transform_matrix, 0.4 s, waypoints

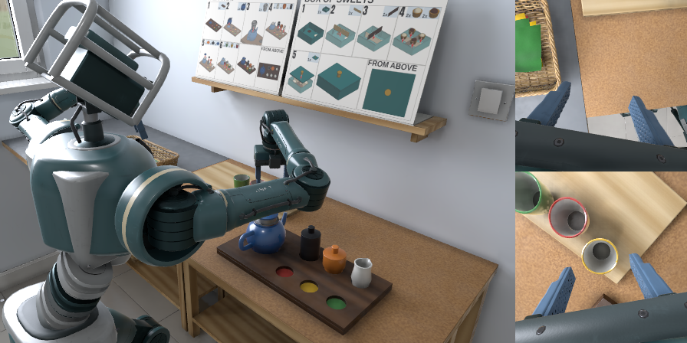R 546 -28 111, 14 15 -98, 76 -65 0, 72. L 346 368 224, 24 -9 -97, -34 -94 1, 77. Base. Camera -306 -769 631, 67 63 -40, 69 -73 1
right matrix: 0.640 0.756 0.138 0.546 0.740 -0.655 0.155 -0.028 0.207 0.003 -0.978 0.111; gripper: 0.072
left matrix: 0.909 -0.338 0.244 0.346 -0.324 -0.941 -0.094 0.368 0.262 0.007 -0.965 0.224; gripper: 0.077
base: 0.000 0.000 0.000

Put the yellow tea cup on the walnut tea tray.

right matrix: 0.640 0.756 0.136 0.552 0.738 -0.655 0.164 -0.019 0.213 -0.004 -0.977 0.055
